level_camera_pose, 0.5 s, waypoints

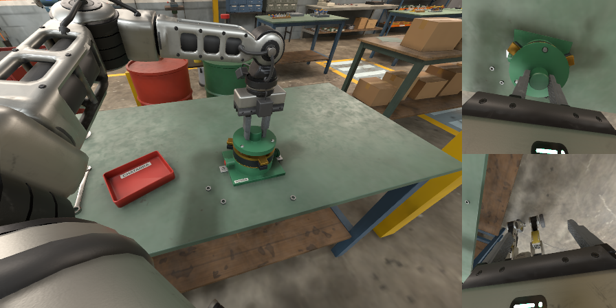R 347 204 46, 0 100 0, 83 0 -56, 110. L 65 300 403, 0 100 -1, 97 1 24, 36. Base. Head 34 43. Camera 1271, 0 68 73, 100 0 0
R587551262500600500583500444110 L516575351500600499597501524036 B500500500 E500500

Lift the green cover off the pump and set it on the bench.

R587551261500600500583500444110 L513566356500600500597500524025
